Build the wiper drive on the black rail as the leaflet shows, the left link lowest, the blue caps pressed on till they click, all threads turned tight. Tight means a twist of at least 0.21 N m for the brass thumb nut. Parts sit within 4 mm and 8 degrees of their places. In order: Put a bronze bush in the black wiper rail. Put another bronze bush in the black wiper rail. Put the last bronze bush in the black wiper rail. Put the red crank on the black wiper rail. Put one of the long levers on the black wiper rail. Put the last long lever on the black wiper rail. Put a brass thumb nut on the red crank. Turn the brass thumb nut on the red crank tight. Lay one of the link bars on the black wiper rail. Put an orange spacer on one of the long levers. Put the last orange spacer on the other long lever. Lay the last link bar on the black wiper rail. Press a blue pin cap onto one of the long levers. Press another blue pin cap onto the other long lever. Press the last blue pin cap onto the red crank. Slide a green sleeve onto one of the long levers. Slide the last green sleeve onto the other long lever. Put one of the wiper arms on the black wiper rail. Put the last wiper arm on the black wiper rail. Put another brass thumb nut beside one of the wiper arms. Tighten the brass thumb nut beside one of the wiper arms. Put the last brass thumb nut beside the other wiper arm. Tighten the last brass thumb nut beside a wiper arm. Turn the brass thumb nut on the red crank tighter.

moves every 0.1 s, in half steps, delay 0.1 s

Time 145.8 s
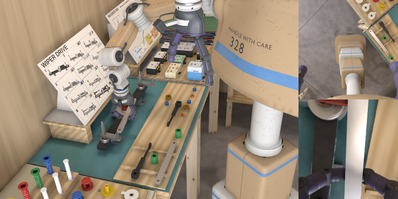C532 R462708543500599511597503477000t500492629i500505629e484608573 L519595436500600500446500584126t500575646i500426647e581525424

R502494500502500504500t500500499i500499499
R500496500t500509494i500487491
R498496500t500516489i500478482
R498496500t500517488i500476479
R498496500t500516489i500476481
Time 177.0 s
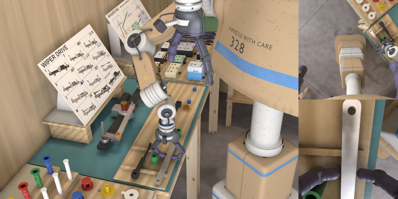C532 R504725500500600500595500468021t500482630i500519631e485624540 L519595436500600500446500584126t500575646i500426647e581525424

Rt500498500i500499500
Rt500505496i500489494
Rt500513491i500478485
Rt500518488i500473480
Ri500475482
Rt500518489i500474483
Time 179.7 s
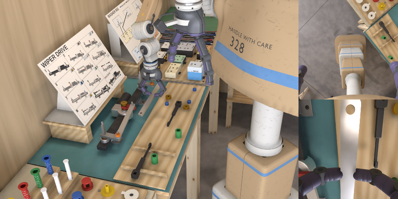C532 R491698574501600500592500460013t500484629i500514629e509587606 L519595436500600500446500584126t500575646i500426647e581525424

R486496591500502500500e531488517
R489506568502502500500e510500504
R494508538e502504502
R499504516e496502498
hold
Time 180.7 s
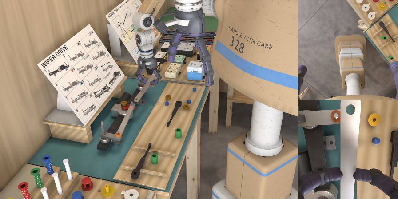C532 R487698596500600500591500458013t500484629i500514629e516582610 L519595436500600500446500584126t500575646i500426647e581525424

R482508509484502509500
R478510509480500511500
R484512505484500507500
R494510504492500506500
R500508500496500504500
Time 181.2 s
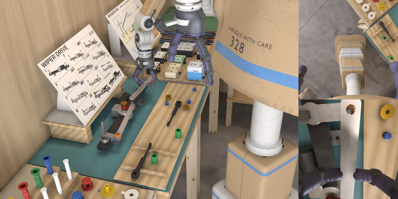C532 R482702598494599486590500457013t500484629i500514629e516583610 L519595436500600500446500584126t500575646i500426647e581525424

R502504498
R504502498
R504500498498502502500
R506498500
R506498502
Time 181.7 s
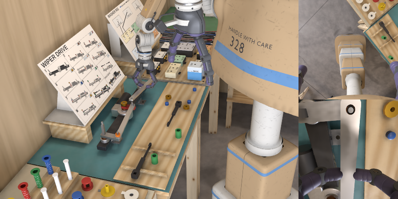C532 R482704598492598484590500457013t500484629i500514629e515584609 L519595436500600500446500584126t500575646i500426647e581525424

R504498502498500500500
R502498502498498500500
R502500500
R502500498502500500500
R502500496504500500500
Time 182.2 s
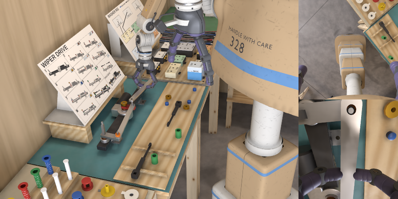C532 R482704598492598483591500458013t500484629i500514629e514585609 L519595436500600500446500584126t500575646i500426647e581525424

R502500496504500498500
R502500498504502498500
R502500498506502498500
hold
R502498496502498498500
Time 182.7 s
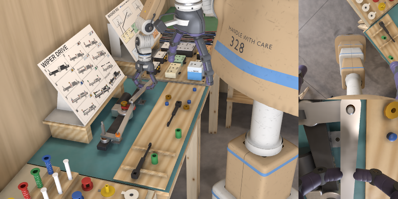C532 R482706598494599487590500457013t500484629i500514629e513586608 L519595436500600500446500584126t500575646i500426647e581525424

R504498500
R504498502502498500500
R504496502502500500500
R504496502502502500500
R504500500
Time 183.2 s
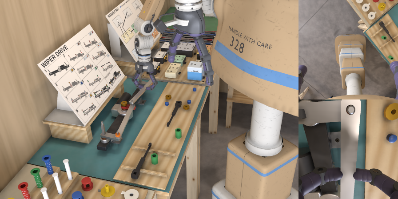C532 R482706598495599488591500458013t500484629i500514629e512586608 L519595436500600500446500584126t500575646i500426647e581525424

R504502498502500500500
hold
hold
hold
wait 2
R502490500496500502500
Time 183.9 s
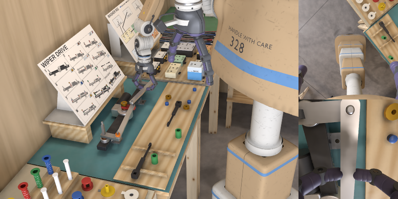C532 R482707598495599490590500457013t500484629i500514629e511586608 L519595436500600500446500584126t500575646i500426647e581525424

R502484500492500504500
hold
R502496498500502500500
hold
R500498496502500500500
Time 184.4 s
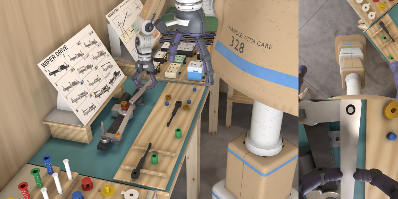C532 R482705598494599487590500457013t500484629i500514629e513585608 L519595436500600500446500584126t500575646i500426647e581525424

R502498498502498500500
R504496498
hold
R504496500500498500500
R506498500
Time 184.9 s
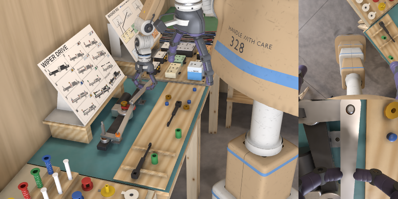C532 R482706597494599488590500457013t500484629i500514629e512586608 L519595436500600500446500584126t500575646i500426647e581525424

R506498502
R504496502502500500500
R504496502502502500500
hold
R504496502500502500500
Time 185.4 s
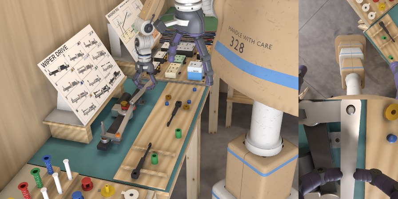C532 R482706598494599489591500458013t500484629i500514629e512586608 L519595436500600500446500584126t500575646i500426647e581525424

R502498502
R502498500502502498500
R502498500
R504500498502498500500
hold
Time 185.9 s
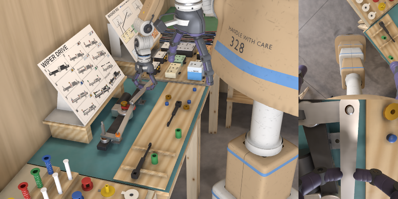C532 R482706598495599490590500456013t500485629i500514629e512586608 L519595436500600500446500584126t500575646i500426647e581525424

hold
hold
R502498500
R502502500
R502504500
R502504500
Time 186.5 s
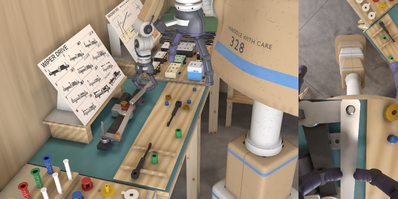C532 R482707598495599490591500458013t500485629i500514629e511587607 L519595436500600500446500584126t500575646i500426647e581525424

hold
hold
hold
Rt500509495i500485493
Rt500501500i500499500
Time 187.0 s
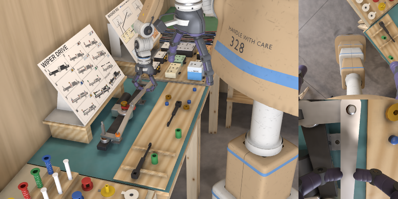C532 R482708598495599490591500457013t500485629i500514629e510587607 L519595436500600500446500584126t500575646i500426647e581525424

Rt500498500i500501500
Rt500496500i500503500
Rt500495500i500505499
Rt500495501i500505500
Rt500498501
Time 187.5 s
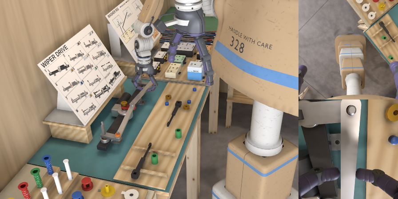C532 R482708598495599490591500458023t500479629i500519630e510587607 L519595436500600500446500584126t500575646i500426647e581525424

hold
hold
hold
R504486500
R506474500
R514464497500508498500
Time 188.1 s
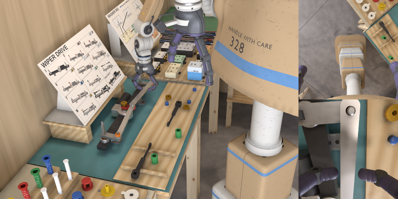C532 R482707598495599490591500458027t500478630i500521630e511587607 L519595436500600500446500584126t500575646i500426647e581525424

R528462495502518496500
R552472494504536494500e535484518
R570492491506552494500e529492513
R579518489506558492500
R574538491506552492500
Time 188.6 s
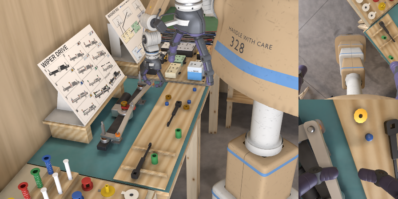C532 R494702596497600495574499432027t500478630i500521630e519582611 L519595436500600500446500584126t500575646i500426647e581525424

R560554493506542494500e451528478
R544560496506532498500e439540469
R530548497504520498500e453536472
R520528497502512500500
R512510497
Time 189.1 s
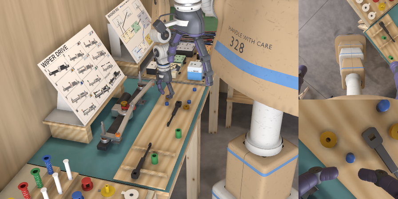C532 R506716595500600500550500413027t500478630i500521630e509589606 L518595436500600500446500584126t500575646i500426647e580525424

hold
hold
hold
hold
hold
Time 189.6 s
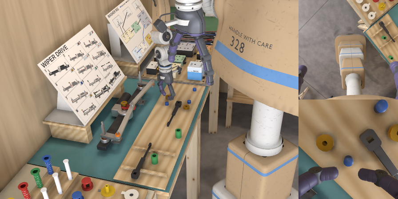C532 R507717595500600500548500412027t500478630i500521630e508591605 L519595436500600500446500584126t500575646i500426647e580525424

R502508500
R502520500
R502532500
R502536500e485540481
R504530498e493534488
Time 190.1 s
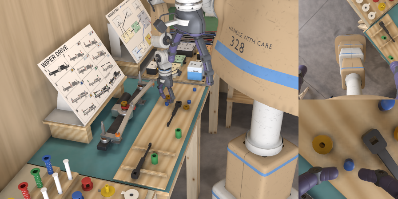C532 R506722595500600500548500413027t500478630i500521630e505595603 L519595436500600500446500584126t500575646i500426647e580525424

R506518500e498522494
R502506498
R502500498
hold
Rt500507500i500496501
hold
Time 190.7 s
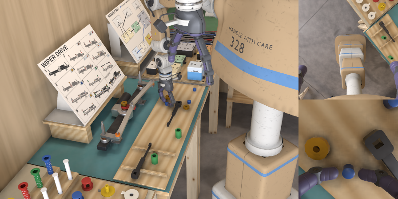C532 R507726595500600500548500413027t500478630i500521630e504600601 L519595436500600500446500584126t500575646i500426647e581525424

Ri500495500
Rt500503500i500495500
Ri500495500
Rt500499499i500497499
Rt500501497i500494496
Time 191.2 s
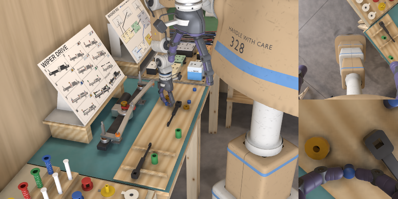C532 R507726595500600500548500413015t500485631i500516631e504600601 L519595436500600500446500584126t500575646i500426647e581525424

Rt500504496i500490494
Ri500491495
Rt500507497i500491496
Ri500491496
hold
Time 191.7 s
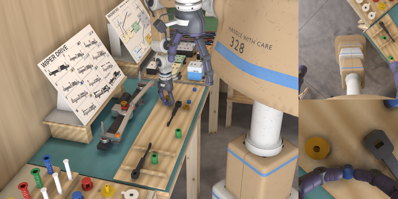C532 R506726595500600500548500413013t500485629i500514630e504600601 L519595436500600500446500584126t500575646i500426647e581525424

hold
R502486500i500490495
R502470502500502500500
R496448510500506500500
R487430521500512500500
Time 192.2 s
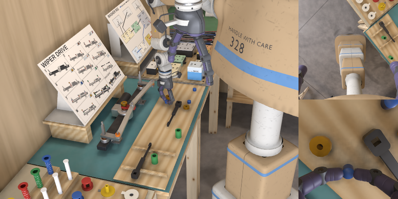C532 R506722595500600500548500412013t500485629i500514630e505597602 L519595436500600500446500584126t500575646i500426647e581525424

R476414535500520500500
R466406547500526500500
R460408552500530500500
R458416556500534500500
R462444554500532500500
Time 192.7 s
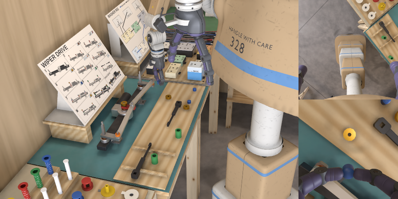C532 R498700606499600501527501404013t500485629i500514630e516578610 L519595436500600500446500584126t500575646i500426647e581525424

R466474545498526500500
R475496533500520500500
R485506519500512500500
R496504510500506500500
hold
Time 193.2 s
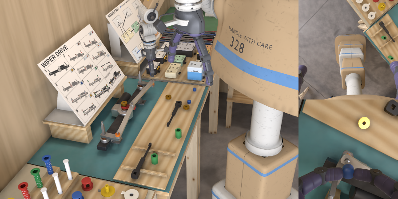C532 R490696616500600500509500400013t500485629i500514630e518576610 L519595436500600500446500584126t500575646i500426647e580525424

R504496500
hold
R502498500
R502506500500500502500
R504514500500500504500
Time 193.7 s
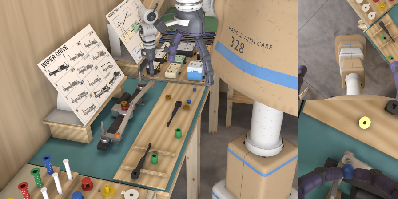C532 R490697616500600500509500400013t500485629i500514630e517576610 L519595436500600500446500584126t500575646i500426647e581525424

R504520500498500504500
R504522500498500504500
R502518498498500504500
R502514498
R502512500
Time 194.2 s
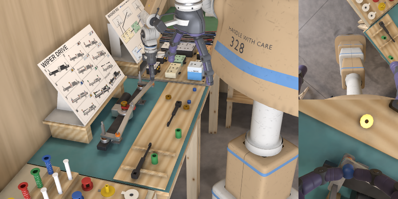C532 R490702616497600498509498400013t500485629i500514630e515580609 L519595436500600500446500584126t500575646i500426647e581525424

R502508500
R502502498
hold
R504498500
hold
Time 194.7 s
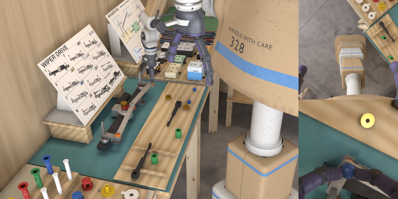C532 R490704616497600498509499400013t500485629i500514630e514582609 L519595436500600500446500584126t500575646i500426647e581525424

Rt500508496i500487493
Rt500513492i500480487
R502500500t500516490i500476483
R502502500i500475483
R502506498t500516490
R502510498
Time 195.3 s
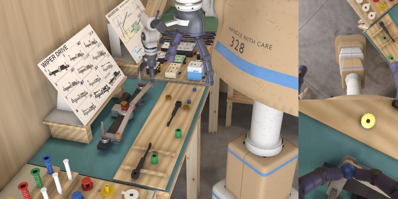C532 R490705616497600498509499400013t500486629i500515630e513582609 L519595436500600500446500584126t500575646i500426647e581525424

R500512500
R500512500
hold
hold
R500502498
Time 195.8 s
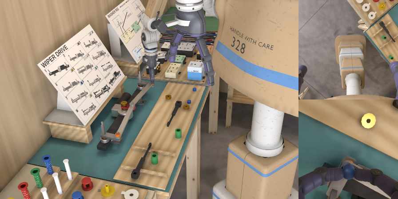C532 R490705616497600499509499400013t500486628i500515629e513583608 L519595436500600500446500584126t500575646i500426647e580525424

R500492498
R502486498
R502482498
R504484498
hold
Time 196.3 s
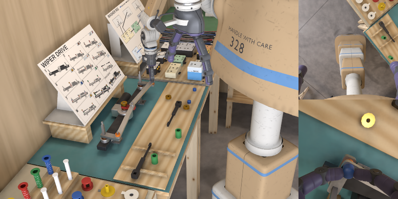C532 R490704617497600498509499400012t500486629i500514630e514581609 L519595437500600500446500584126t500575646i500426647e580525424

R504494498
hold
hold
R504502498
R504510498t500513492i500480487
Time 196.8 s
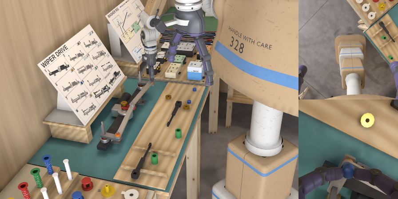C532 R490703616497600498509499400012t500486630i500514630e514581609 L519595436500600500446500584126t500575646i500426647e581525424

Rt500505498i500492497
R502500500t500499500i500501500
Rt500497500i500503500
Rt500495500i500505500
Rt500494500i500505500
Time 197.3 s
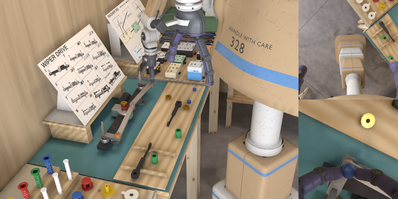C532 R490705616497600498509499400017t500483630i500517630e513582609 L519595436500600500446500584126t500575646i500426647e581525424

Rt500496500
Ri500502500
hold
Rt500501500
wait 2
R504486498
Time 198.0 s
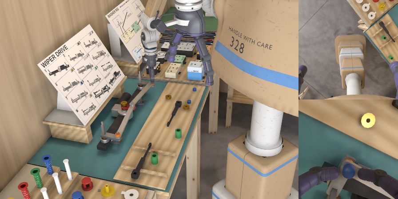C532 R490705616497600498509499400025t500479630i500521631e513582609 L519595436500600500446500584126t500575646i500426647e581525424

R506474496
R516466493500496500500
R533468485500492500500t500499500e528476511
R561488473502486498500
R584514462502480498500
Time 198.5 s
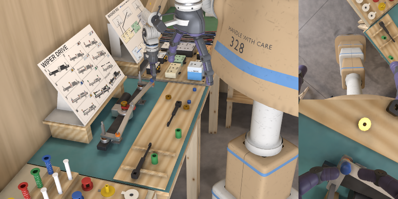C532 R493699615497600499512499401025t500479630i500521631e518577610 L519595436500600500446500584126t500575646i500426647e581525424

R596532458500478498500
R598538456500476498500
R600542454500476498500e461542482
R598540456500478498500e453558480
R588538462500480498500
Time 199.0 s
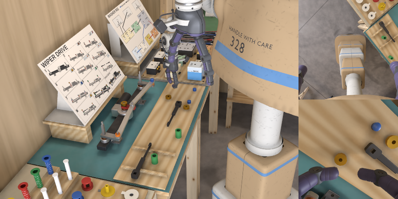C532 R517708604499600500531500405026t500479630i500521631e514581609 L519595436500600500446500584126t500575646i500426647e580525424

R571534469500484500500
R551526478500490500500
R533516485500494500500
R514506493
hold
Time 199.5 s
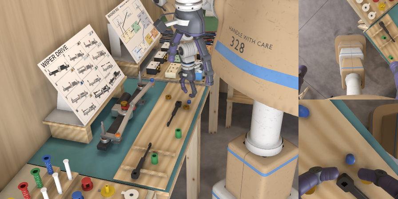C532 R533716597500600500543500410026t500479630i500521631e509596605 L519595436500600500446500584126t500575646i500426647e580525424

hold
R502508500
R502520500
R502532498
R502536498e500538490
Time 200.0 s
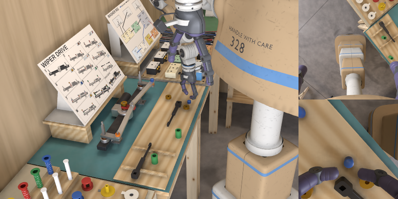C532 R533719596500600500543499410026t500479630i500521631e508599604 L519595436500600500446500584126t500575646i500426647e580525424

R502530498e504530494
R504520500502498500500e506522496
hold
hold
hold
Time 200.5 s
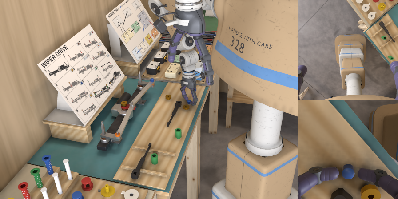C532 R533726596500600500544500410026t500479630i500521631e508606602 L519595436500600500446500584126t500575646i500426647e580525424

Rt500505500i500495500
hold
Ri500495500
Rt500503500i500495500
Ri500495500
Rt500499499i500498498
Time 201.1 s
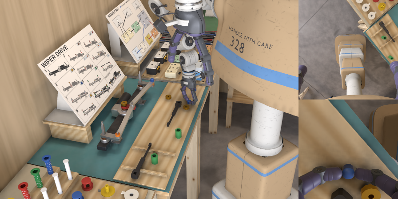C532 R533726596500600500544500410016t500483630i500516631e508605602 L519595436500600500446500584126t500575646i500426647e580525424

Rt500501498i500494496
R502498500t500505497i500490494
Rt500506497
Rt500507497i500491496
Rt500507497
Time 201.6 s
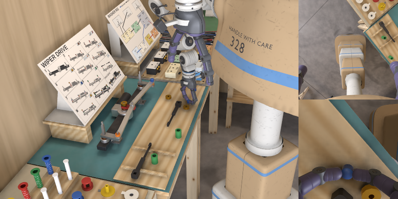C532 R533726596500600500544500410013t500483629i500513629e508605602 L519595436500600500446500584126t500575646i500426647e580525424

hold
Rt500507497i500490496
R502496498
R502486498
R498474494500502500500
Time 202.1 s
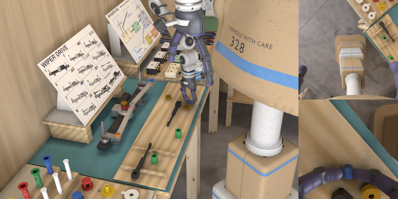C532 R533726596500600500544500410013t500484629i500513630e508605602 L519595436500600500446500584126t500575646i500426647e580525424

R487462481
R469456465500504500500
R445458440500508500500
R427464419500512500500
R420466412500512500500
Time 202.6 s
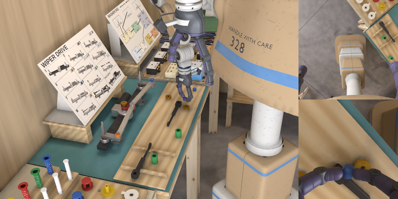C532 R526717589500600500541500409012t500484629i500513630e508595605 L519595436500600500446500584126t500575646i500426647e580525424

R416466408500512500500
R418466410500512500500
R420466412500510500500
R420466410500510498500
R418464408502512498500
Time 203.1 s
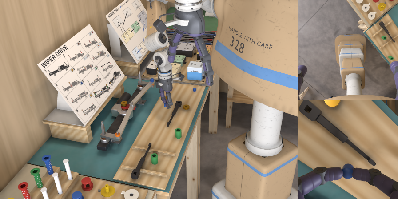C532 R503709565500600499531500405012t500484629i500513630e503595601 L519595436500600500446500584126t500575646i500426647e580525424

R418464408502512498500
R418466408502512500500e443522432
R418466408502512500500
R418466410502512500500
R420466410500512500500
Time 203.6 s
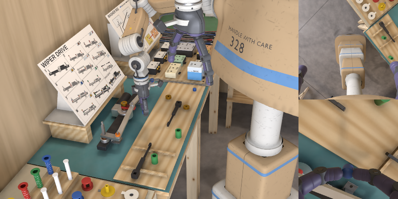C532 R480700541500600500520500402012t500484630i500513630e489601586 L519595436500600500446500584126t500575646i500426647e581525424

R424468413500510500500
R433480423502510500500
R443494435502508502500
R460504454500506502500
R479510475
